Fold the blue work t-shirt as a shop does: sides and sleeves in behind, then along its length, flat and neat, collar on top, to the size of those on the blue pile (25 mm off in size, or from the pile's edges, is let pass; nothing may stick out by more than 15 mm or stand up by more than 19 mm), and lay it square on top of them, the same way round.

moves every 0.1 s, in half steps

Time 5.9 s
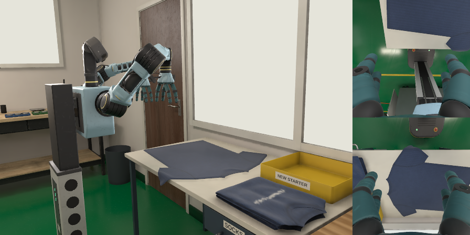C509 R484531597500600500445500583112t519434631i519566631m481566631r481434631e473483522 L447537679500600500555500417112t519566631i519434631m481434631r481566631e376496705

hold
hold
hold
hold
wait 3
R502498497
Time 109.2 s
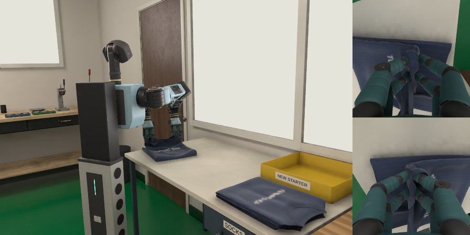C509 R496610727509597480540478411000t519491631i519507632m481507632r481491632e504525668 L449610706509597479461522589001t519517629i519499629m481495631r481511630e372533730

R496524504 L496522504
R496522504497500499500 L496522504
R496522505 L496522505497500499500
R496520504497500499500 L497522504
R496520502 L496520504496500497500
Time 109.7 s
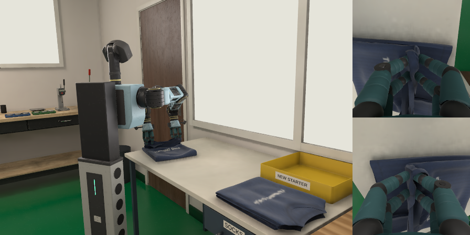C509 R495614728510597478540476412000t519491631i519507632m481507632r481491632e500530671 L448614707510597477461525589001t519517629i519499629m481495631r481511630e371536730

R496520502498500496500e482534509 L496520504
R496520502 L496518504
R497520504496500497500 L497518504497500499500
R497518504 L497518504
R497516504 L497518504497500499500
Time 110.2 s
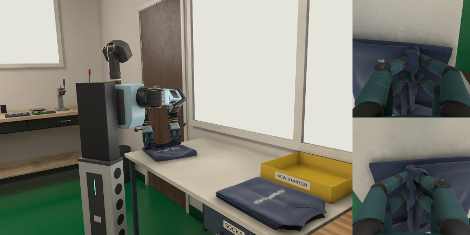C509 R495619729511596475539473412000t519491631i519507632m481507632r481491632e497535672 L448618708511596476461527588001t519517629i519499629m481495631r481511630e371538730

R496512502499500498500
hold
R498502496
hold
L499500498
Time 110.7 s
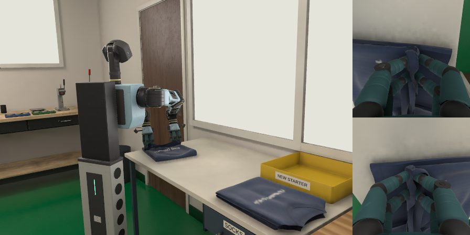C509 R494620730512596475539472412000t519491631i519507632m481507632r481491632e495537673 L448620709511596475461527588001t519517629i519499629m481495631r481511630e371539730

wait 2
R501496497t500528482r500540468
Rt500519488i500467477m500470478r500531478 L499498498t500482492i500524481m500530478r500470481
R501496497499500503500t500495498i500498495m500499495r500502495 L499496498t500502500i500494498m500500496r500498497
Rt500473501i500528500m500528500r500473500 Lt500521502i500466502m500471500r500524501
R498496496t500468501i500536500m500534500r500466500 L499496498t500526502i500460502m500464500r500531501
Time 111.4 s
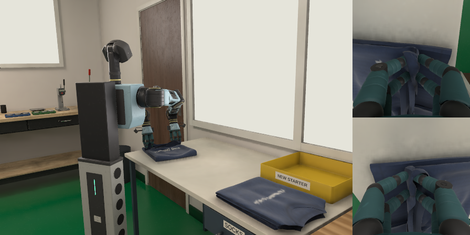C509 R494620730511596475539473412009t519484630i519509630m481511630r481489630e495537673 L448620709511596475461527588013t519521630i519491629m481490630r481514630e370539730

R499494498500500500500t500472501i500536500m500536500r500467501 L499496498t500524501i500462500m500463499r500533500
Rt500488499i500518499m500519499r500483499 Lt500510499i500481499m500481499r500517499
Ri500506499m500506499r500494499 L499496498500498500500t500502499i500494499m500494499r500505499
R500496496r500499500 Lt500499500r500499500
R500496496 L499496498
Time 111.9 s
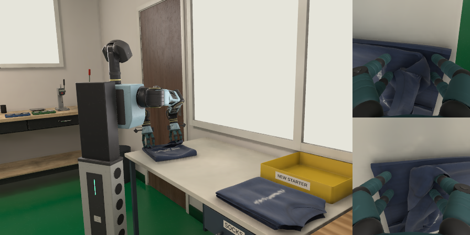C509 R494619730511596475539472412067t519458631i519541631m481542631r481458631e495537673 L448619709511596475460527588068t519542631i519458631m481458631r481542631e370539730

R500494496 L499496498
L499496498
R499494498 L499496498
L499496498
R499496498 L500496500
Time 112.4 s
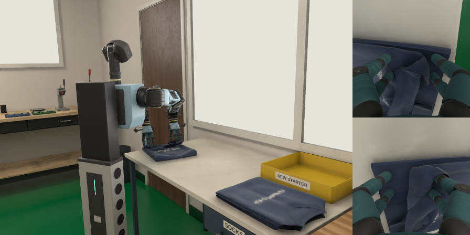C509 R494619730511596475539472412067t519458631i519541631m481542631r481458631e495536673 L448619709511596475460527588067t519541631i519458631m481458631r481541631e370539730

R498496496 L498496501
hold
R501494497 L499496498
R501494497 L499496498
hold
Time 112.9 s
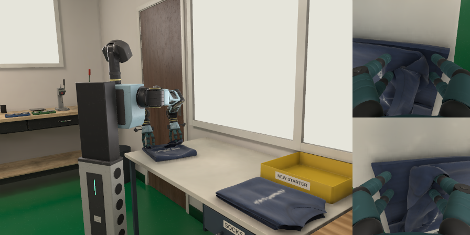C509 R494618730511596475539472412067t519458631i519541631m481542631r481458631e495536673 L448618709511596475460527588067t519541631i519458631m481458631r481541631e370538730

hold
hold
R499494498507500501500 L505496493505502502500t500506500i500495500m500495500r500506500
R500490496513500503500 L511492490511502504500t500514500i500487500m500487500r500514500
R500488496515500503500 L514490488516502505500
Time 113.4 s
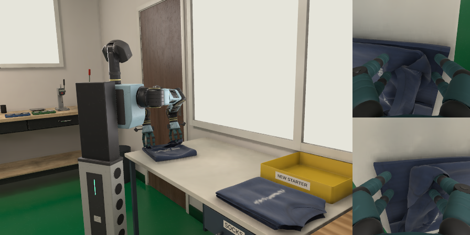C509 R494617730510597478540476411067t519458631i519541631m481542631r481458631e497534672 L448617709510597478461524589083t519550631i519451631m481451631r481549631e371538730

R500490496514500506500 L516492487517500507500m500491500r500509500
R499490498514500506500 L514494488520500508500
R499492498513500507500 L513494491521500510500i500498500
R499490498513500507500 L513496491521500510500
R498492496513500507500 L512498492522500511500
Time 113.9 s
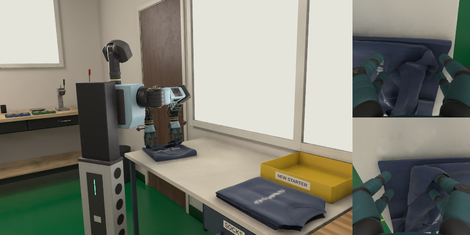C509 R494616730506599488541486410067t519458631i519541631m481542631r481458631e504530668 L451617707504600491460510591094t519555631i519445631m481445631r481555631e379534729

R497492499512500505500 L512502492523500511500
R497492499512500505500 L511502495523500511500
R497492504509500504500 L509504495522500509500
R496494504509500504500 L505506497522500509500
R496494506509500504500 L504506498522500509500
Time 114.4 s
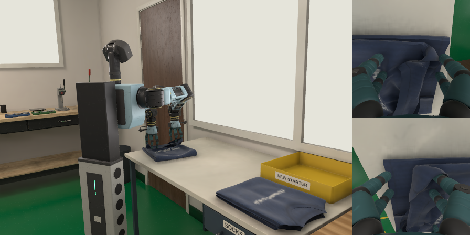C509 R494614731503600495541494409067t519458631i519541631m481542631r481458631e508528666 L453618707497600507460493591094t519555631i519445631m481445631r481555631e388532727

R496494506509500504500 L501502502520500508500
R496494509509500504500 L498500505517500507500
R496496509508500503500 L493498508513500504500
R494496510508500503500 L489498514511500504500
R492498511508500503500 L485498519509500504500
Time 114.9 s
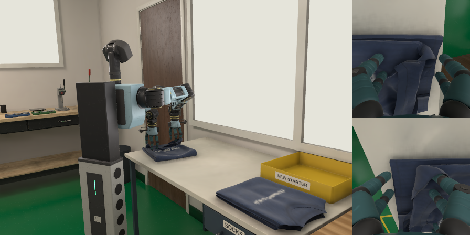C509 R493614733500600501541500409067t519458631i519541631m481542631r481458631e510527665 L452618709493598517460482590094t519555631i519445631m481445631r481555631e392531725

R493496513 L484498526509500504500
R491498513506500504500 L481498530
R492498515 L481496532505500502500
R490498516506500504500 L478496531505500502500
R491498518505500502500 L478498531505500502500e486490507
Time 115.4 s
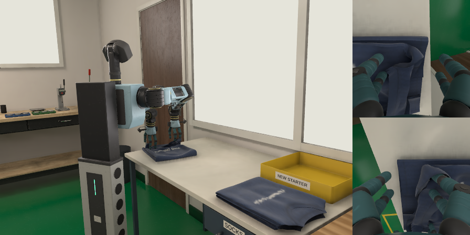C509 R492614737498600504541505409067t519458631i519541631m481542631r481458631e509528665 L449617715491597521461477589094t519555631i519445631m481445631r481555631e389530726

R490498516505500502500 L478498531e483486506
R491498518505500502500 L476500532504500503500e481492507
R491500518505500502500 L476498532504500503500e483494506
R491500518505500502500 L474498533
R491502518505500502500 L475500535503500501500
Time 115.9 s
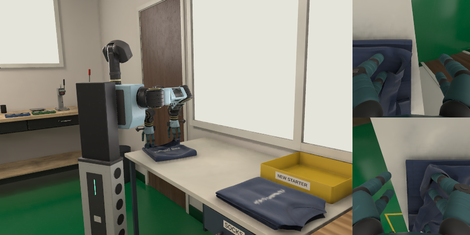C509 R490614741497600507541508409067t519458631i519541631m481542631r481458631e507530667 L444617722490597523461475588094t519555631i519445631m481445631r481555631e386528727

R489502519505500502500 L473500536503500501500
R490504521505500502500 L473500536
R492504520505500502500 L476498537503500501500
R492504520505500502500 L477498539
R491504518 L479498538
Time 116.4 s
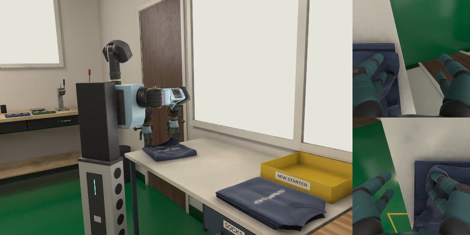C509 R489615745495599511541512409067t519458631i519541631m481542631r481458631e504532668 L439617730489596524461473588094t519555631i519445631m481445631r481555631e380527729

R490504516 L480500539
R490504516503500501500 L480500539
R493504517 L481500541
R493504517503500501500 L480498539
R492504515503500501500 L481498541
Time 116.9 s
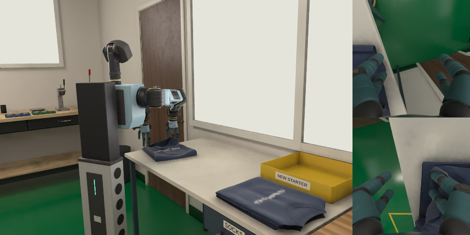C509 R487616749494599512541513410067t519458631i519541631m481542631r481458631e500535671 L435617738489596524461473588094t519555631i519445631m481445631r481555631e375527730

R492504515 L481498541
R493504513 L480498539
R496504509 L485500528
hold
hold
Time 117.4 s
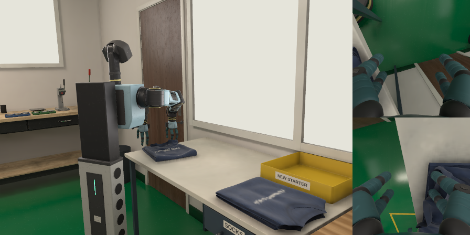C509 R486617752494599512540514410067t519458631i519541631m481542631r481458631e496537672 L432617745489596524461473588094t519555631i519445631m481445631r481555631e372527731

R498498496502500499500
R500498496
hold
hold
R496498506506500504500t500496500i500504500m500504500r500496500 L500486496t500495500i500506500m500506500r500495500
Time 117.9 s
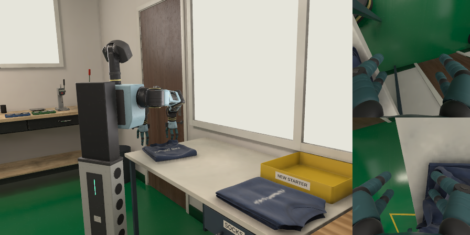C509 R486617752495599513541514410067t519458631i519541631m481542631r481458631e496537672 L433617745489596525461473588094t519555631i519445631m481445631r481555631e372527731

R494496514512500505500 L502474495502498499500
R492496520515500508500i500504500 L502464495t500495500m500506500r500495500
R494496519517500507500 L501464493500498500500t500495500i500506500m500506500r500495500
R495496516 L501468493497500499500t500498500i500501500m500502500r500499500
R496494513511500504500 L501472493t500492501i500512501m500512501r500488501
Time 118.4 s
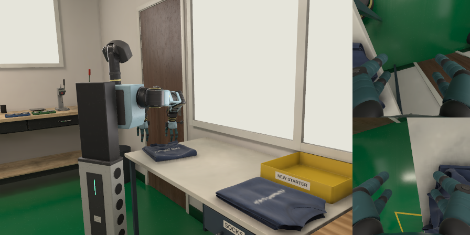C509 R485616756490597522540524411074t519455631i519545631m481545631r481455631e497538672 L433611744490596524460473588080t519548631i519452631m481453631r481549631e370524731

R494488510 L502476495496500500500t500497500i500502500m500502500r500497500
R496482505 L503478492496500500500t500493500i500512500m500512500r500489500
R496470502500500500500 L505482488495500498500t500501500i500498500m500497500r500502500e504486498
R496462502 L508484480495500498500t500502500i500497500e504488498
R496458502497500499500 L511486470494500496500
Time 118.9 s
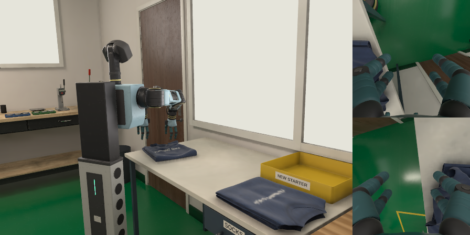C509 R484612758490597523540525412075t519455631i519545631m481545631r481455631e497536672 L434608742490597521460477589072t519545631i519456631m481457631r481544632e370521730

R497462499 L514488461492500497500
R500468491495500498500 L518490452491500496500
R504474482495500498500 L522492446489500496500
R509482469492500497500 L526494440488500495500
R512484458491500496500 L526494440488500495500
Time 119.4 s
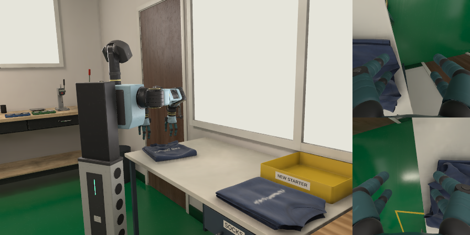C509 R485606756491598520540522411075t519455631i519545631m481545631r481455631e499532672 L438606732493599515460484590075t519546631i519455631m481455631r481545632e372521730

R517488449488500495500 L525496443490500494500
R518490442486500494500 L522498446491500496500
R519494441486500494500 L520502452491500496500
R518498442486500494500 L519502457491500496500
R518502446487500496500e519480488 L516504461491500496500
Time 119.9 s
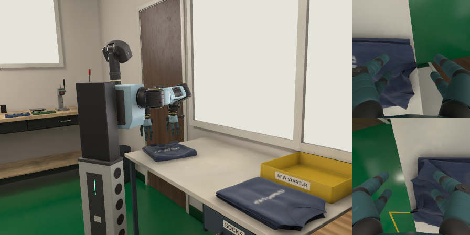C509 R488605745496599511541512409075t519455631i519545631m481545631r481455631e506527667 L443606722496600509459491591075t519546631i519455631m481455631r481545632e375522730

R515504450488500495500e518484486 L515504463492500497500
R513504455489500496500e514486488 L514506461492500497500
R511508456489500496500e514494488 L515508463494500496500
R512510458489500496500 L513508464494500496500
R510514459491500496500 L512510467494500496500
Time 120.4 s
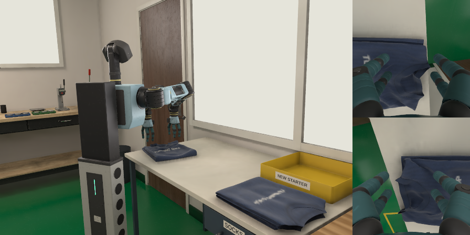C509 R491607736498600504541505409075t519455631i519545631m481545631r481455631e510524665 L446608715498600504459496591075t519546631i519455631m481455631r481545632e377524730

R511516461491500496500 L512510467494500496500
R511516463492500497500 L511512470494500496500
R507512474
R503506485
L500500496
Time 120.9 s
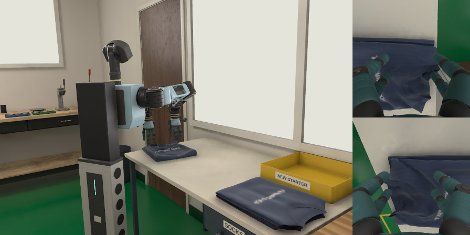C509 R493610731500600501541501409075t519455631i519545631m481545631r481455631e512524663 L448609710500600501459499591075t519546631i519455631m481455631r481545632e379526729

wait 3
L499500498
hold
hold
R499500498 L499502498
R497504499 L502506499
R497510499 L502510499
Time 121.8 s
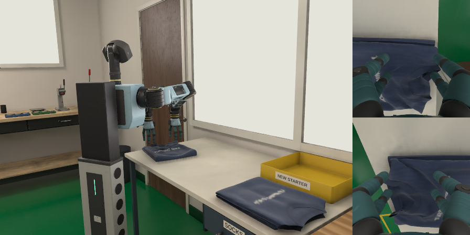C509 R493610731500600500541500409075t519455631i519545631m481545631r481455631e512524663 L448610710500600500459500591075t519546631i519455631m481455631r481545632e379526729

R496512497 L503512501
R498514496 L503514501
R498512496 L503514501
R499512498 L503514501
R499512498 L503514501
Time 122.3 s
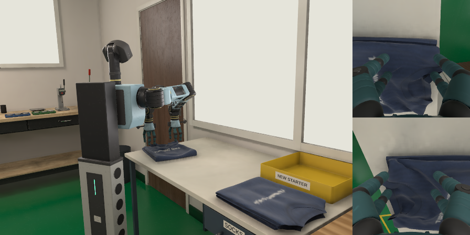C509 R493613731500600500541500409075t519455631i519545631m481545631r481455631e512525663 L449613711500600500459500591075t519546631i519455631m481455631r481545632e381528729

R499514498 L503514501
R499514498 L503514501
R498514496499500498500 L503514501
R498512496 L503514501
R496512497 L503514501
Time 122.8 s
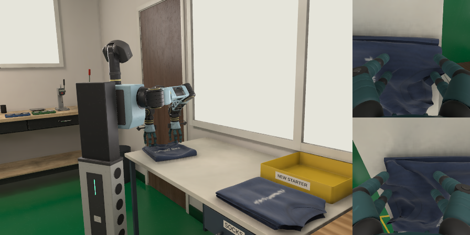C509 R493616731500600500541500409075t519455631i519545631m481545631r481455631e511527664 L450616711500600500459500591075t519546631i519455631m481455631r481545632e382530729

R497512499 L503512501
R497512499 L503512501
R499514498 L503512501
R498514496 L503514501
R498514496 L503514501
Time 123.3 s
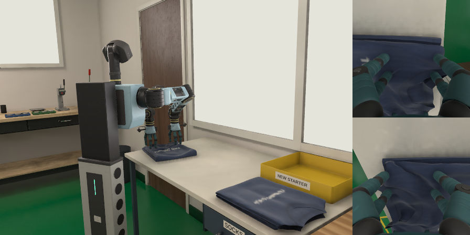C509 R493619731500600500541499409075t519455631i519545631m481545631r481455631e510529664 L451619712500600500459500591075t519546631i519455631m481455631r481545632e383532728

R498512496 L503514501
R496512497 L503514501
R499512498 L502512499
R499510498 L502510499
R499508498 L499510498
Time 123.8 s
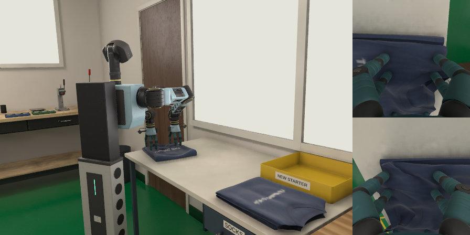C509 R493621731500600500541500409075t519455631i519545631m481545631r481455631e510531665 L451622712500600500459500591075t519546631i519455631m481455631r481545632e384533728

R499508498 L499508498
R499508498 L499508498
R499508498 L499508498498500501500
R499508498 L499510498
R499508498 L499510498
